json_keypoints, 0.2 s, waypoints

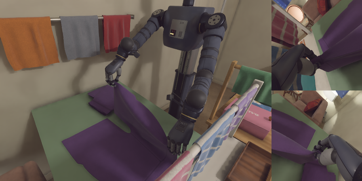R 655 21 1055, -6 0 -100, 100 0 -6, 0, tips 13 49 120, 23 56 125, 3 59 125, -12 52 122, -27 54 109. L 649 444 939, -6 6 -100, -99 -11 5, 0, tips 15 -46 121, 17 -60 125, 3 -57 125, -12 -52 122, -28 -54 109. Base. Camera 1021 620 1441, -56 -64 -53, -77 64 3
{"right": {"points": [661.7, 22.1, 1174.8, 645.0, 21.5, 1055.6, 664.9, 21.5, 1054.5], "thumb": [12.6, 48.6, 120.5], "index": [23.3, 55.8, 125.1], "middle": [2.7, 58.9, 125.3], "ring": [-12.3, 52.3, 122.1], "little": [-27.5, 53.9, 109.4]}, "left": {"points": [656.8, 436.7, 1058.2, 639.4, 443.1, 939.2, 659.3, 445.4, 938.1], "thumb": [15.0, -45.5, 121.2], "index": [16.8, -59.8, 125.2], "middle": [3.3, -56.7, 125.0], "ring": [-12.2, -52.2, 121.7], "little": [-27.6, -54.2, 109.3]}, "base": [0.0, 0.0, 0.000]}

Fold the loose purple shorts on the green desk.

{"right": {"points": [663.6, 21.6, 1174.8, 647.6, 21.3, 1055.4, 667.5, 21.3, 1054.4], "thumb": [20.0, 72.9, 106.0], "index": [19.6, 37.6, 116.5], "middle": [4.4, 47.4, 120.0], "ring": [-12.3, 51.7, 122.1], "little": [-27.4, 53.9, 109.4]}, "left": {"points": [657.3, 437.1, 1058.8, 640.1, 443.8, 939.8, 659.9, 446.1, 938.7], "thumb": [19.6, -71.9, 106.2], "index": [19.6, -38.3, 116.2], "middle": [4.4, -46.8, 120.1], "ring": [-12.2, -52.5, 121.7], "little": [-27.5, -54.2, 109.4]}}
